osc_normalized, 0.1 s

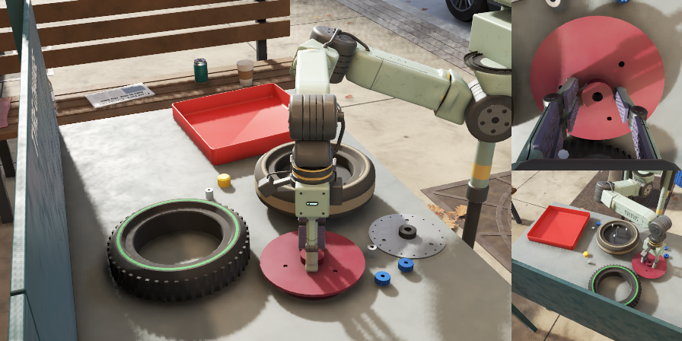R 711 202 924, 0 0 -100, 39 92 0, 48. Camera 1036 962 1547, -25 -83 -49, -95 31 -4

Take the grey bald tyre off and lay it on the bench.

[0.000, 0.000, 0.041, 0.000, 0.000, 0.000, 0.20]
